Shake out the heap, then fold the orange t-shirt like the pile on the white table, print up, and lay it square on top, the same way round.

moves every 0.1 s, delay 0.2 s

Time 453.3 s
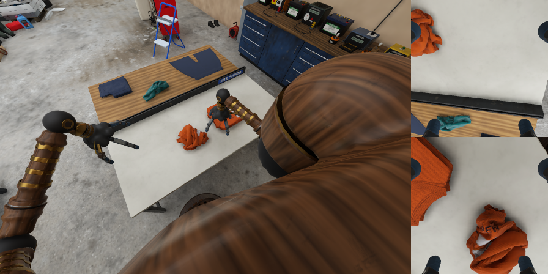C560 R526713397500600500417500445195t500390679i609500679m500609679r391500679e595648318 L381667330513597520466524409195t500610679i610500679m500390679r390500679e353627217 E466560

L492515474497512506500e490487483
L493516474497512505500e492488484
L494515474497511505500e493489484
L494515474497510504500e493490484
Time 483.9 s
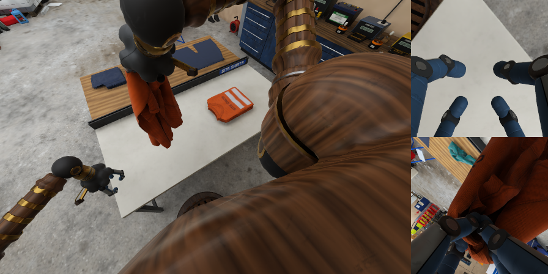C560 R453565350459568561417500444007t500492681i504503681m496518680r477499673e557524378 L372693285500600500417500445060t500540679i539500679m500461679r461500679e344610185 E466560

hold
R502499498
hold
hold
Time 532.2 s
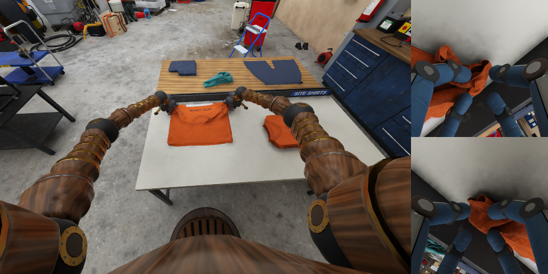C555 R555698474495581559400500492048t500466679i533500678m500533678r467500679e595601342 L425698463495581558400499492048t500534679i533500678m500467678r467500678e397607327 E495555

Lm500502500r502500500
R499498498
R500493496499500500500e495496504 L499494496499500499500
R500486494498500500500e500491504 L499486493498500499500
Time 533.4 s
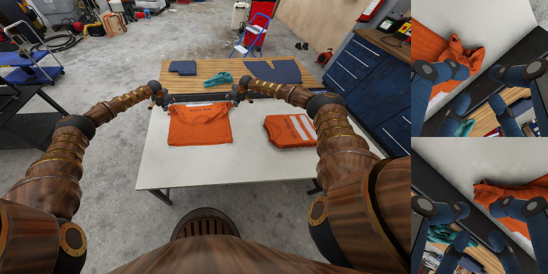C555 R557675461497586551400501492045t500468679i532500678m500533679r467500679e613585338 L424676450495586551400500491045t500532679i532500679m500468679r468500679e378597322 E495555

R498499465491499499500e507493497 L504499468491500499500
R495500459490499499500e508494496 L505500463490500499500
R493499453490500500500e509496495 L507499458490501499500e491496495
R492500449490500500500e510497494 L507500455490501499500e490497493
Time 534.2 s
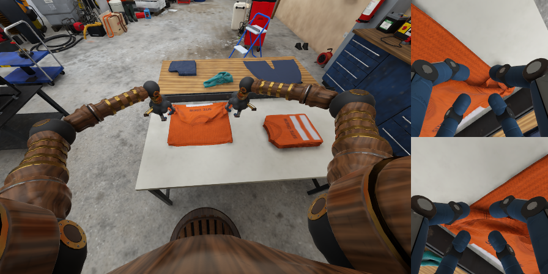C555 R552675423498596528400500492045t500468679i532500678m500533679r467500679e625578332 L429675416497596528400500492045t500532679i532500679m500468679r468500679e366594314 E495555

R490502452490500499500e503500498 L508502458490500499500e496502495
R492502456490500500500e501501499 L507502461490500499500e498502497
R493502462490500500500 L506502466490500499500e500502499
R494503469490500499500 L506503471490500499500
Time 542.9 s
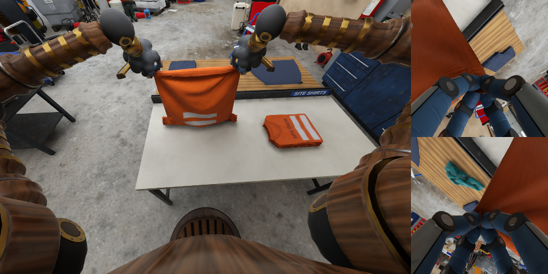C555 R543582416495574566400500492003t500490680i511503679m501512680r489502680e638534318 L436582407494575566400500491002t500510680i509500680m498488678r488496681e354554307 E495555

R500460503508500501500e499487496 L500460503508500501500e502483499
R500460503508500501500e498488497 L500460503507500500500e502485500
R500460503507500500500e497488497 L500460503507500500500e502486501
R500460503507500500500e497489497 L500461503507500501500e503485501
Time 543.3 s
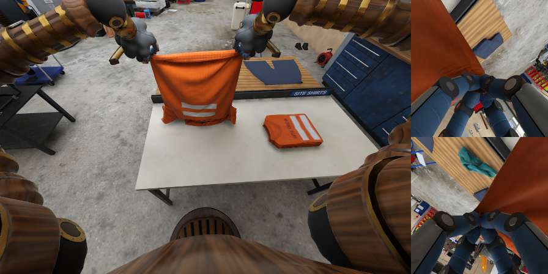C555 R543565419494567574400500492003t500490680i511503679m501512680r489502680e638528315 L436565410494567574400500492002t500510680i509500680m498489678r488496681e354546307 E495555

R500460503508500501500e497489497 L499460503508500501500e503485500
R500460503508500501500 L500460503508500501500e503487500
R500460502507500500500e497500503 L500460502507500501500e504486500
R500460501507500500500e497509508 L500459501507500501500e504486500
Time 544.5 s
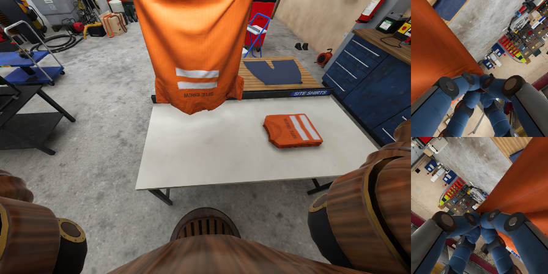C555 R543514423493543590400500492003t500490679i511503679m501512680r490502680e635522315 L436515415492543590400500492002t500511680i509501680m498489678r488496681e358526305 E495555

hold
hold
hold
R500499497
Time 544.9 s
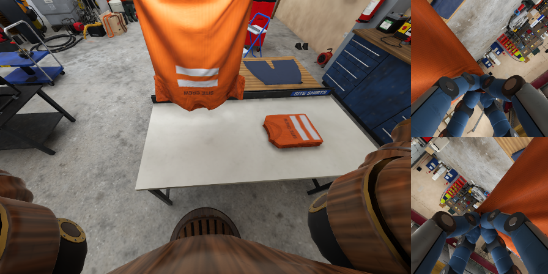C555 R543514423493542590400500492003t500490679i511503679m501512680r490502680e635522315 L436515414493542590400500492002t500511680i509501680m498489678r488496681e358526304 E495555

L499499498
hold
R500499498
L500499498
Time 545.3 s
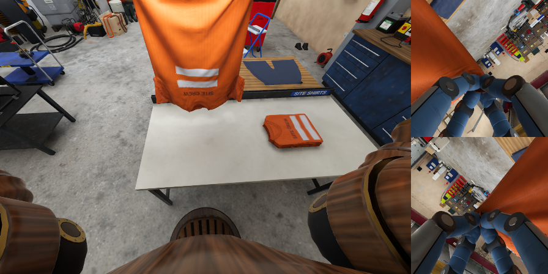C555 R543514423493542590400500492003t500490679i511503679m501512680r490502680e635522315 L436515414492542590400500492002t500511680i509501680m498489678r488496681e358527304 E495555

hold
hold
hold
hold
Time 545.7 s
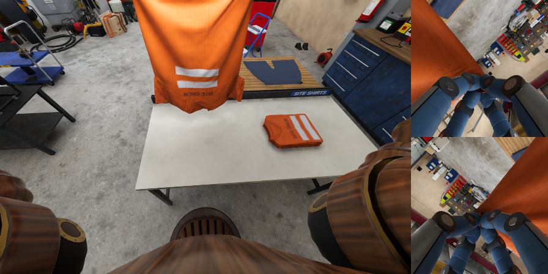C555 R543514423493542590400500492003t500490679i511503679m501512680r490502680e635522315 L436515414493542590400500492002t500511680i509501680m498489678r488496681e358527304 E495555

hold
hold
hold
hold
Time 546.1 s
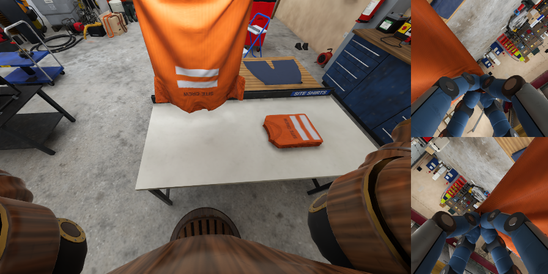C555 R543514423493542590400500492003t500490679i511503679m501512680r490502680e635522315 L436515414493542590400500492002t500511680i509501680m498489678r488496681e358527304 E495555

hold
hold
hold
hold
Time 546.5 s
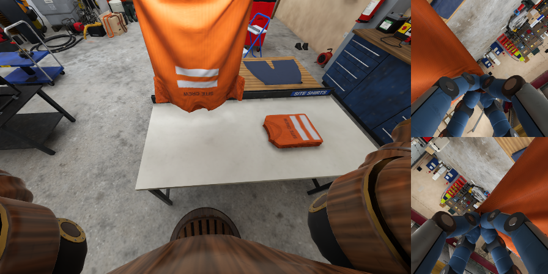C555 R543514423493542590400500492003t500490679i511503679m501512680r490502680e635522315 L436515414492542590400500492002t500511680i509501680m498489678r488496681e358526304 E495555

hold
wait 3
R505489498 L498489498
R510480499 L496480498
R508476499 L497476497
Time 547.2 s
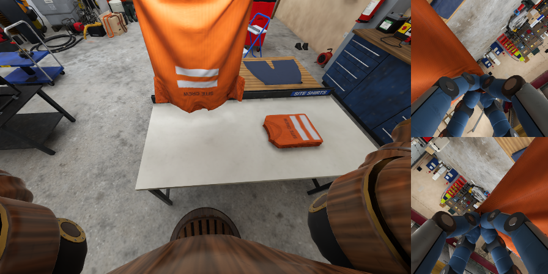C555 R543514423493543590400501492003t500490679i511503679m501512680r490502680e635522314 L436514414493542590400500492002t500511680i509501680m498489678r488496681e358526304 E495555

R503485498 L499486497
R501534499501501500500e507518502 L499534498e493519502
R500579499e517542504 L498579500e483544501
R499564500e512536504 L499565501
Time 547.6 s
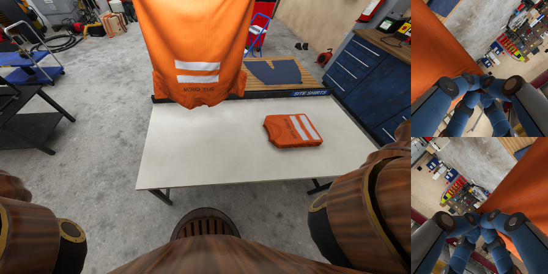C555 R546508423493542590400500492003t500490679i511503679m501512680r489502680e636523314 L435508414493542590400500492002t500511680i509501680m498489678r488496681e358526304 E495555

R499515501e501509503 L500516501
R500451505e486475504 L499451505
R499404510e471452507 L498405510
R499457507e483480508 L499458507
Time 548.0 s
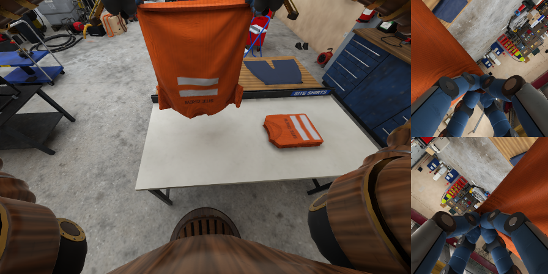C555 R546526424493542591400500492003t500490679i511503679m501512680r490502680e638527313 L435526415492542590400500492002t500511680i509501680m498489678r488496681e356530303 E495555

R500559503e509533507 L499559502
R500585505e516548506 L498585504
R498543505e507524504 L499542505
R499472505e492486503 L499472505
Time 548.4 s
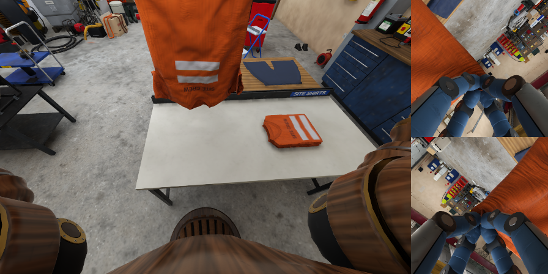C555 R546524429493542590400500493003t500490679i511503679m501512680r490502680e637530318 L435524419492543590400500492002t500511680i509501680m498489678r488496681e356535307 E495555

R500414507e474456505 L499413508
R499426506500500500500 L499426506
R499514502 L499514502
R500569506e512539508 L498568505e487540505
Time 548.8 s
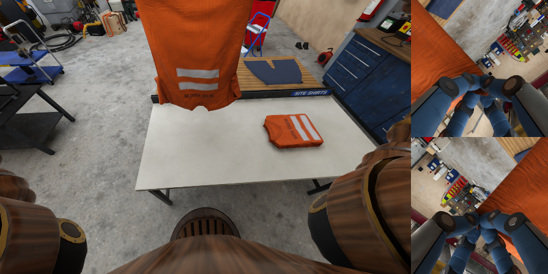C555 R545507431493542591400500492003t500490679i511503679m501512680r490502680e631519316 L435508423493542590400500492002t500511680i509501680m498489678r488496681e362523306 E495555

R499551513 L499551513
R498513512 L499513512
R499494507 L498493507
R499489504 L498488504
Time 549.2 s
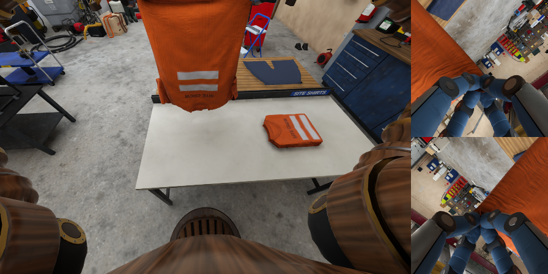C555 R545525435493542590400500492003t500490679i511503679m501512680r490502680e634529319 L434525426492542590400500492002t500511680i509501680m498489678r488496681e359534308 E495555

R499493505 L499492505
R499498509 L498498509
R500501512 L498501512
R499501510 L499501510
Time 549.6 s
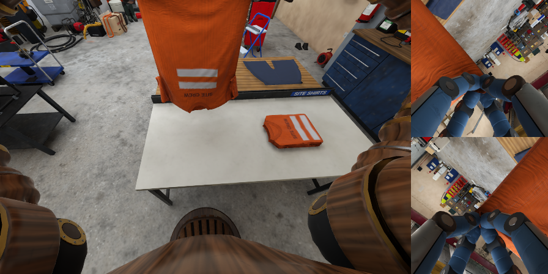C555 R545522439493542590400500492003t500490679i511503679m501512680r490502680e631528322 L434522431493542590400500492002t500511680i509501680m498489678r488496681e361533311 E495555

L499499504
R500498498
R501497496
L500498496
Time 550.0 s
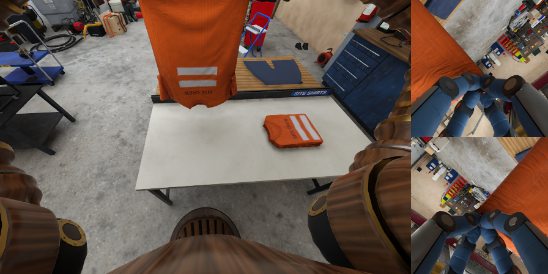C555 R544523443493542590400500492003t500490679i511503679m501512680r490502680e630529322 L433523434493543590400500492002t500511680i509501680m498489678r488496681e362533311 E495555

hold
hold
hold
hold
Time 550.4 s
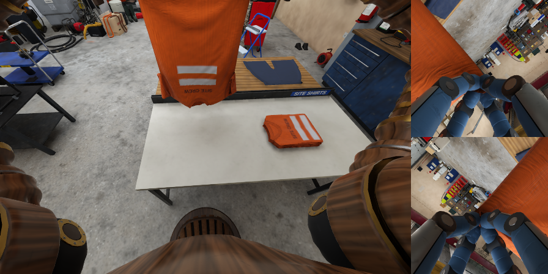C555 R544522443493542590400500492003t500490679i511503679m501512680r490502680e630529323 L433522434493542590400500492002t500511680i509501680m498489678r488496681e362533312 E495555

R498499519e487501511 L498500521e511501511
R496500540e476503521 L496501543e522503520
R495504548e472505524 L495505552e525505523
R496506546e472506523 L495508549
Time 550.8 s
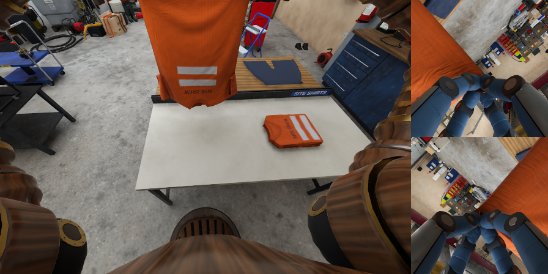C555 R544522449493542591400500492003t500490679i511503679m501512680r490502680e625529328 L433522441493542590400500492002t500511680i509501680m498489678r488496681e367533316 E495555

R496506539 L496508541
R497506531 L497507534
R497507526 L497509529
R498509523 L497511525
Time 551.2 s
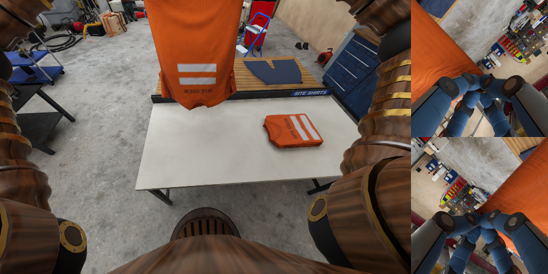C555 R542525468493543590400500492003t500490679i511503679m501512680r490502680e615531334 L431526460493543590400500492002t500511680i509501680m498489678r488496681e376535322 E495555

R498511520 L498513522
R498513516e486508510 L498514518
R499514511 L498515512
R499514505 L499516505e505507505
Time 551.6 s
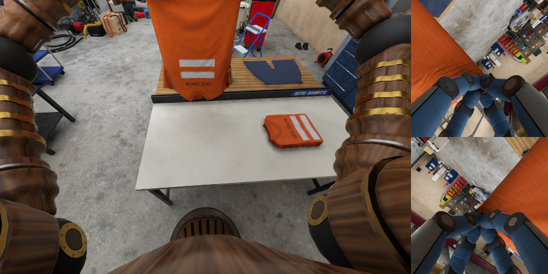C555 R541530478493542590400500492003t500490679i511503679m501512680r490502680e610535339 L431531472493543590400500492002t500511680i509501680m498489678r488496681e382539328 E495555

R499516499500500500500 L500517500500500500500e503509504
R500519496499500500500 L500519496499500500500e501512503
R501523496498500500500 L500524495498500500500
R500527495497500500500 L499526495497500500500
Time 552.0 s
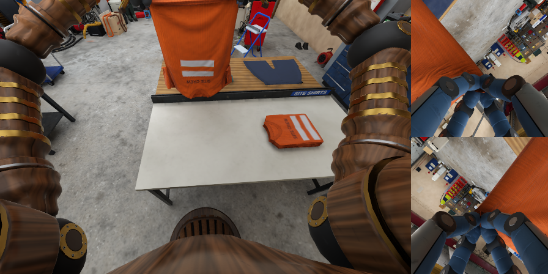C555 R541537481493543590400500492003t500490679i511503679m501512680r490502680e610538339 L431539475493543590400500492002t500511680i509501680m498489678r488496681e381543328 E495555

R500528493496500499500 L499528493496500500500
R501527490495500499500 L500528490495500500500
R501527485494500499500e503508500 L501527485494500499500
R502527481493500499500e504506499 L501528481493500499500
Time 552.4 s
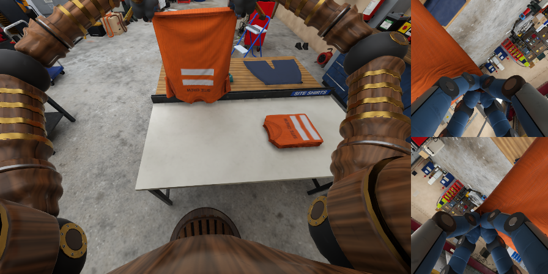C555 R541549479493547588400500492003t500490679i511503679m501512680r490502680e612544339 L431552473493548588400500492002t500510680i509501680m498489678r488496681e379549327 E495555

R502529477493500499500e506508498 L502528477493500499500
R503530474493501500500e508511497 L502530474493499500500
R503531471493501500500e510510495 L502531471493500500500
R502531468493500499500 L502531468493500499500e489512493
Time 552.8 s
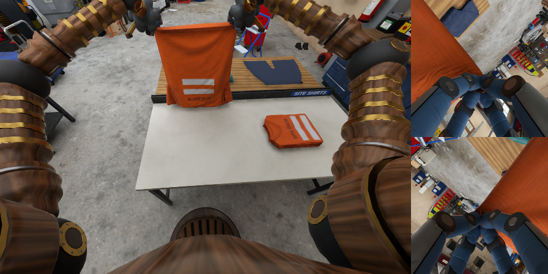C555 R542563471494556583400500492003t500490679i511503679m501512680r490502680e618547337 L431565465493556583400500492002t500510680i509501680m498489678r488496681e374553325 E495555

R503531465493500499500 L502532465493500499500e487509491
R503531463493500499500 L503532463493500500500e488510491
R503533461493500499500 L503533461493500500500
R504533460493500500500 L503533460492500499500
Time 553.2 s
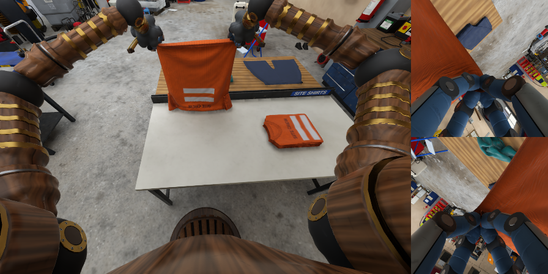C555 R543577456494563577400500492003t500490679i511503679m501512680r490502680e625551332 L432580451494563577400500492002t500510680i509501680m498489678r488496681e367558320 E495555

R504532459493500500500 L503533459492500499500
R503533458492500499500e512512491 L503533458493500500500
R503533458492500499500e511510491 L503533457493500500500
R503533458493500499500e510511491 L503533457493500499500
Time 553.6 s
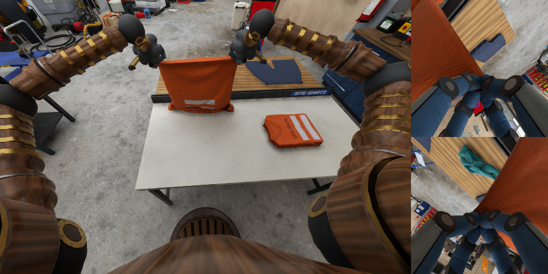C555 R544592439495570571400500492003t500490679i511503679m501512680r490502680e633557327 L434594433494571570400500492002t500510680i509501680m498489678r488496681e360565314 E495555

R504533458493500499500e511513490 L503533458492500499500e492515490
R504532459492500499500e510513490 L503532459492500500500e493511491
R503532461493500499500e509513492 L504531460493500500500e495512492
R503533462493500499500e508514492 L503533461493499499500e493516490
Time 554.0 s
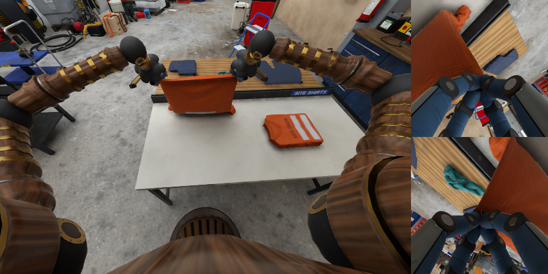C555 R546607421495577564400500492003t500490679i510503679m501512680r490502680e639563321 L435610415495577563400500492002t500510680i509501680m498489678r488496681e355572309 E495555

R503530464493500499500e507513492 L502531464492500499500
R503531465492500499500e506513493 L502530465492500500500
R503531467493500500500e506513492 L503530467493500500500
R503531468493500499500 L502531468493500500500
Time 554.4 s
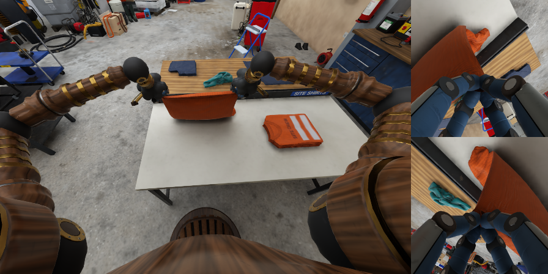C555 R547622405496583556400500492003t500490679i510503679m501512680r489502680e643569317 L436624399496583555400500492002t500510680i509500680m498489678r488496681e352578304 E495555

R503531468493500499500 L502531468493500500500
R503532468494500499500 L502532468494500499500
R503533468494500499500 L502532468494500499500
R502533468493500499500 L502531468494500500500
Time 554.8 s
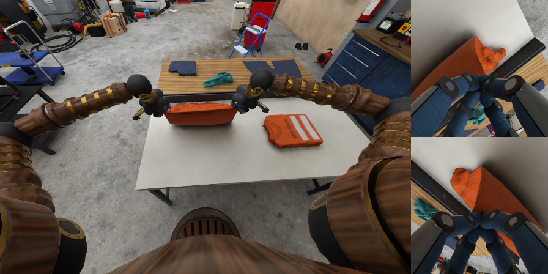C555 R548636391496588548400500492003t500490679i510503679m501512680r489502680e646575312 L438638385496588547400500492002t500510680i509500680m498489678r488496681e350586299 E495555

R503534468493500500500e503515492 L503532468493500500500
R503534468494500500500 L502533468493500500500e499515492
R503533469494500499500 L502533468494500500500e499515491
R503532468494500499500 L502532469494500500500e500517490
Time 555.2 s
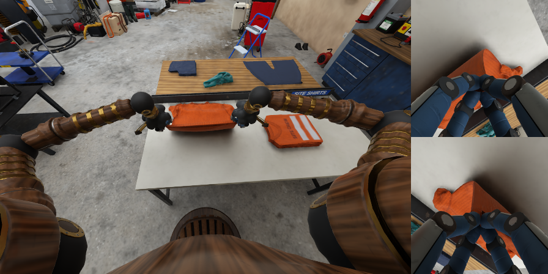C555 R549651377497592540400500492003t500490679i510503679m501512680r489502680e648582308 L439653371497592539400500492002t500510680i509500680m498489678r488496681e349593295 E495555

R503532469494500499500 L502531468494500499500e501515490
R502532469494500499500 L502531469494500499500e500515489
R502531469494500499500 L502530469493500500500
R502530470493500499500 L502529469493500500500
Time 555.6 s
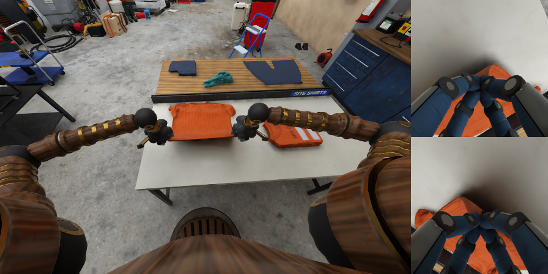C555 R550666364498595532400500492003t500490679i510502679m501512680r490502680e649590303 L440667357497595531400500492002t500510680i509500680m498489678r488496681e348601289 E495555

R503529470493500499500 L503528470494500499500
R503527471494500499500 L502527471494500499500
R503525471494500500500 L502525471494500500500
R502524471494500500500 L502523471494500500500
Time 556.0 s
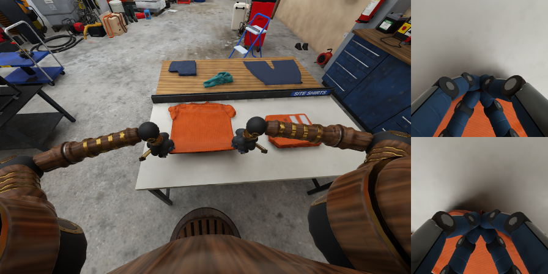C555 R552680350498597522400500492003t500490679i510502679m501512680r490502680e650596299 L441680344498597522400500492002t500510680i509500680m498489678r488496681e348607284 E495555

R502522472494500499500 L502521472494499500500
R502520474494500499500 L502519473494500500500
R502518475494500499500 L502517474494500499500
R502516474494500499500 L502515475494500499500
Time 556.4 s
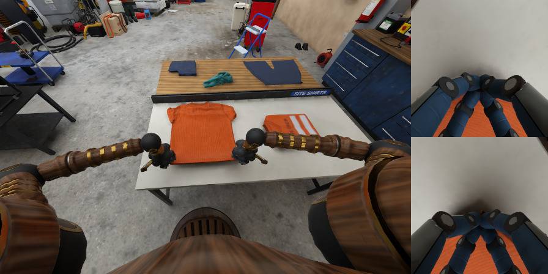C555 R552691338499599514400500492002t500490679i510502679m501512680r490502680e650601295 L442691332499599514400500491002t500510680i509500680m498488678r488496681e348612280 E495555

R502513475495500499500 L501513475494500500500
R502511476496500500500 L501512476496500500500
R502510477497500500500 L502511477497500500500
R502509477497500500500i459497465 L502509478497500500500
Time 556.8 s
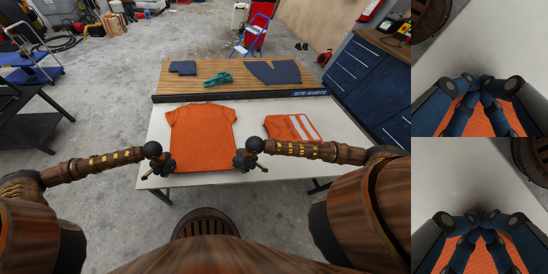C555 R553698327500600506400500492002t500490679i510503679m501512680r489502680e650604292 L443697321499600506400500492002t500510680i509500680m498488678r488496681e348615276 E495555

R502508479496500499500 L501507479496500500500
R502506481497500499500 L501506480496500500500
R501503488498500500500 L501504488
L500501495
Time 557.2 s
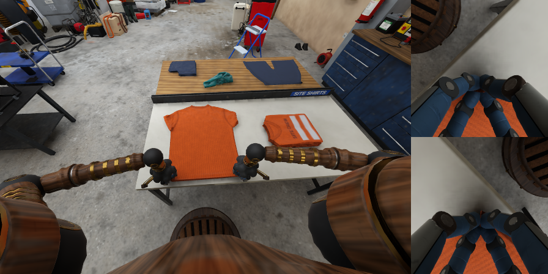C555 R554701319500600502400500492002t500490679i510503679m501512680r490502680e651606290 L444701313500600502400500492002t500510680i509500680m498488678r488496681e348617274 E495555

hold
hold
hold
hold
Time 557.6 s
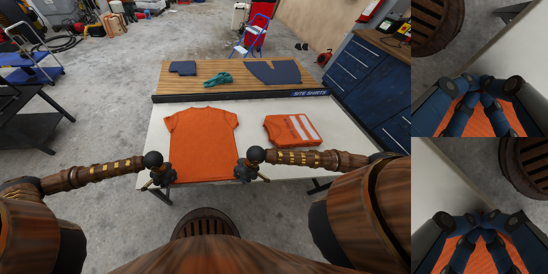C555 R554702316500600500400500492002t500490679i510502679m501512680r490502680e651606289 L444702310500600500400500492002t500510680i509500680m498488678r488496681e348617273 E495555

R500500500
hold
R500500500
hold
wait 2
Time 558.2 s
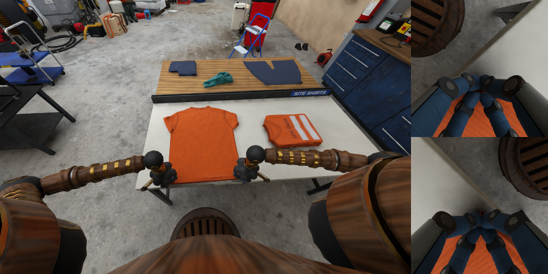C555 R554702316500600500400500492002t500490679i510502679m501512680r490502680e651606289 L444702310500600500400500492002t500510680i509500680m498488678r488496681e348617273 E495555

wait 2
R499488499 L500488499
R498477500 L501477500
R498476500 L502476500
R499481500 L501481500
R498487500 L501487499
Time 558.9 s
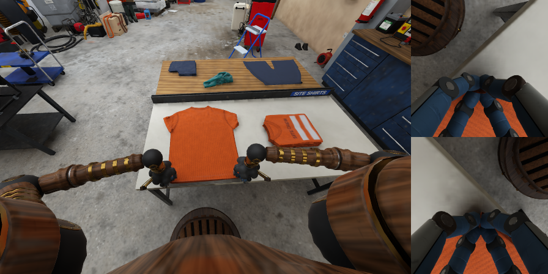C555 R554696317500600501400500492002t500490679i510502679m501512680r490502680e652603290 L444696310500600500400500491002t500510680i509500680m498488678r488496681e347615275 E495555

R498493502 L501493500
R498500502 L501500502
R499505503 L500506503
R499511505 L500511505
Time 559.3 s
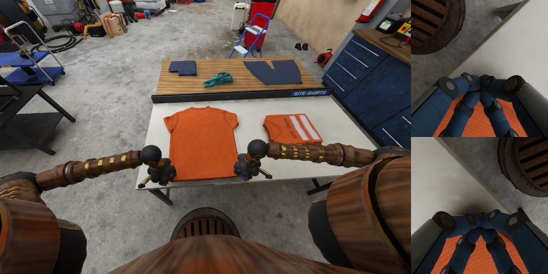C555 R553692317500600500400500492002t500490679i510502679m501512680r490502680e652602292 L445691310500600500400500492002t500510680i509500680m498488678r488496681e347614276 E495555

R498514506 L500514506
R498514506 L500514507
R499513507 L500513507
R499510508 L499510507
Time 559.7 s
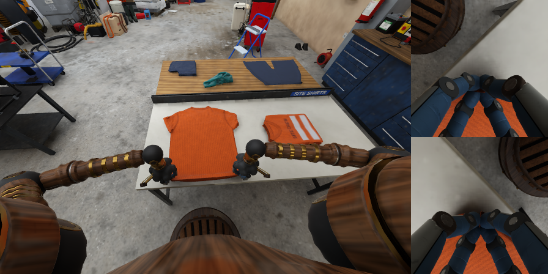C555 R552696320500600500400500492003t500490679i510502679m501512680r490502680e650604293 L445696313500600500400500492002t500510680i509500680m498488678r488496681e348615276 E495555

R499508508 L499508507
R499506508 L499506508
R499505508 L499505509
R499505509 L499505509
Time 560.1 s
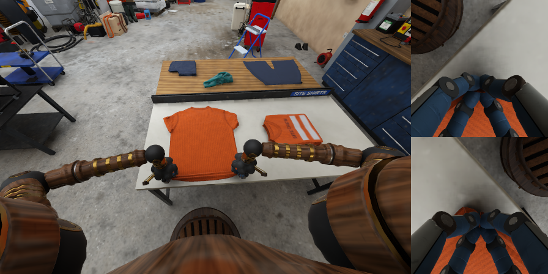C555 R552701324500600500400500492003t500490679i510502679m501512680r490502680e648606294 L445701317500600500400500492002t500510680i509500680m498488678r488496681e350617278 E495555

R499504509 L499504508
R500502505 L499502505
hold
hold
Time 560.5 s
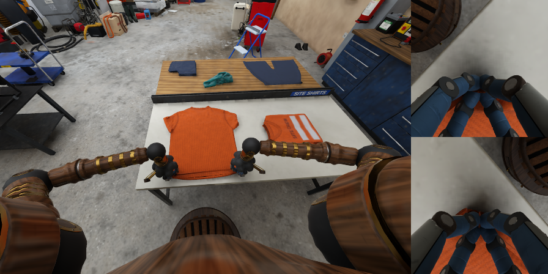C555 R552703328500600500400500492002t500490680i510502679m501512680r490502680e647606296 L445703321500600500400500492002t500510680i509500680m498489678r488496681e351617279 E495555

hold
R501501495 L500500495
R501501491 L500500491
R502501489 L500500489
